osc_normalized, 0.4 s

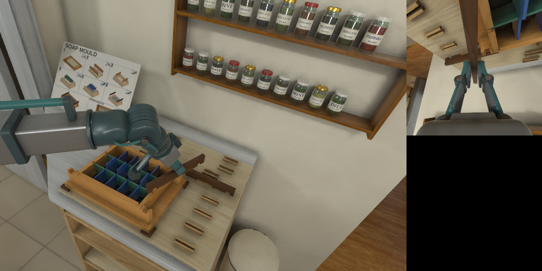R 583 -539 144, 46 -18 -87, 37 93 0, 11. Camera 142 -755 639, 76 26 -60, 42 -90 13

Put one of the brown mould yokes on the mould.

[-0.198, 0.084, -0.074, -0.001, -0.003, 0.390, 1.00]
